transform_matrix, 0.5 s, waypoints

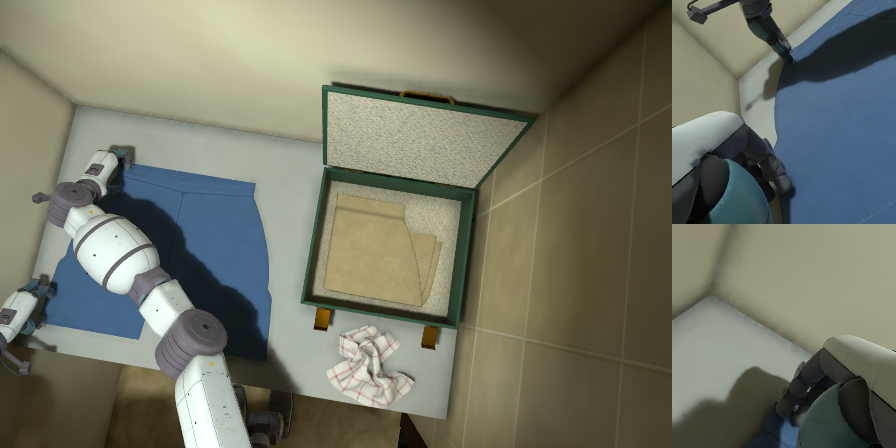R 817 268 32, 3 0 -100, 97 -25 3, 47, tips 21 24 153, 30 92 154, 6 92 154. L 461 449 35, 7 10 -99, -98 18 -5, 48, tips 21 -24 153, 30 -92 155, 6 -92 154. Base. Camera 467 -339 1330, 15 0 -99, -2 -100 0
right matrix: 0.250 0.968 0.034 0.817 0.968 -0.250 0.005 0.268 0.013 0.032 -0.999 0.032; gripper: 0.047; thumb: 0.021 0.024 0.153; index: 0.030 0.092 0.154; middle: 0.006 0.092 0.154
left matrix: -0.169 -0.983 0.066 0.461 -0.980 0.175 0.097 0.449 -0.106 -0.048 -0.993 0.035; gripper: 0.048; thumb: 0.021 -0.024 0.153; index: 0.030 -0.092 0.155; middle: 0.006 -0.092 0.154
base: 0.000 0.000 0.000

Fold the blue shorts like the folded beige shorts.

right matrix: 0.250 0.968 0.033 0.816 0.968 -0.250 0.005 0.269 0.013 0.030 -0.999 0.031; thumb: 0.022 0.024 0.153; middle: 0.006 0.092 0.155
left matrix: -0.169 -0.983 0.065 0.461 -0.980 0.175 0.097 0.450 -0.107 -0.047 -0.993 0.035; thumb: 0.022 -0.024 0.153; middle: 0.006 -0.093 0.153
base: 0.001 0.000 0.000
